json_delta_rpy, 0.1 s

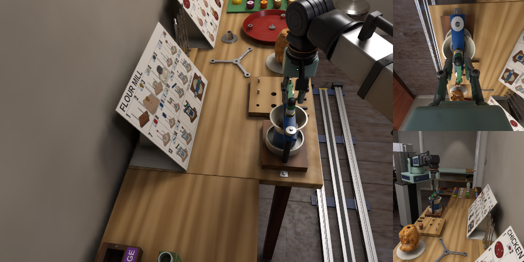R 595 -223 224, 0 0 -100, 85 52 0, 27. Camera 377 333 779, 48 -44 -76, -76 -64 -11

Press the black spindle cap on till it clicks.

{}
